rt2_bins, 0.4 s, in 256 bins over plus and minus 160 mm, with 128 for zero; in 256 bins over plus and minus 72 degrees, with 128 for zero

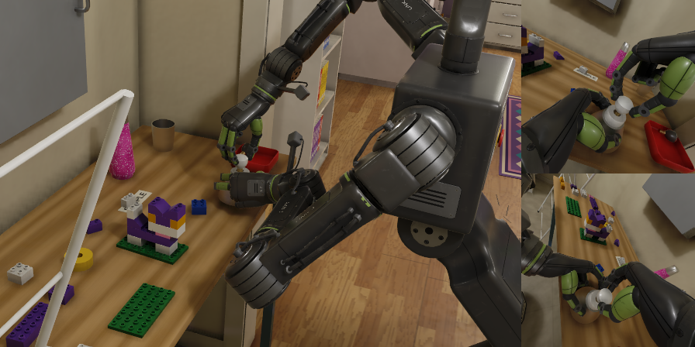R 447 -75 102, 0 2 -100, 58 82 2, 25, tips 15 25 124, 24 65 125, 6 66 126, -10 43 56, -22 42 50. L 440 -72 42, 47 -74 -48, -84 -54 0, 55, tips 16 -15 124, 24 -82 125, 7 -89 125, -10 -43 56, -22 -41 51. Base. Camera -83 1178 771, 32 -83 -46, -92 -39 7

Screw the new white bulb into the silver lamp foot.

0 127 127 126 128 129 81 228 128 126 129 128 129 129 128 130 129 128 128 128 128 128 128 128 128 128 128 128 128 147 128 128 128 128 128 128 128 128 128 128 128 128 128 128 128 128 128 128
